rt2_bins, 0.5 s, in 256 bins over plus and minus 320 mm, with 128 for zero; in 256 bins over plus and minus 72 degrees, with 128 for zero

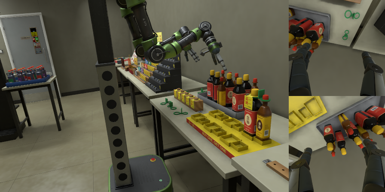R 567 -238 321, 40 2 -92, 23 97 12, 126, tips 0 -75 146, 12 74 147, -12 74 147. L 560 182 315, 38 -2 -93, -15 99 -9, 126, tips 0 75 145, 12 -74 147, -12 -74 147. Base. Camera -83 -1357 536, 14 95 -29, 98 -17 -10

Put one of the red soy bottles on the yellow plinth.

0 118 125 136 122 157 199 0 128 128 128 128 128 128 128 128 128 119 119 137 134 156 57 0 128 128 128 128 128 128 128 128 128 128 128 128
